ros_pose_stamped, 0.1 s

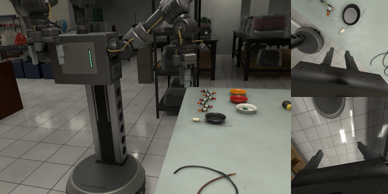R 451 73 291, 0 0 -100, 0 100 0, 110. L 320 588 176, 0 0 -100, 88 47 0, 36. Camera 1174 672 424, -90 -27 -33, -26 96 -5
right_pose: {position: {x: 0.4512, y: 0.0732, z: 0.2907}, orientation: {x: 0.000, y: -1.000, z: 0.000, w: 0.000}}
right_gripper: {position: 0.1100}
left_pose: {position: {x: 0.3200, y: 0.5876, z: 0.1763}, orientation: {x: 0.516, y: 0.857, z: -0.002, w: 0.000}}
left_gripper: {position: 0.0356}

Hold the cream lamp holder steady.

right_pose: {position: {x: 0.4511, y: 0.0732, z: 0.2907}, orientation: {x: 0.000, y: -1.000, z: 0.000, w: 0.000}}
left_pose: {position: {x: 0.3114, y: 0.6111, z: 0.1470}, orientation: {x: 0.657, y: 0.754, z: -0.002, w: 0.000}}
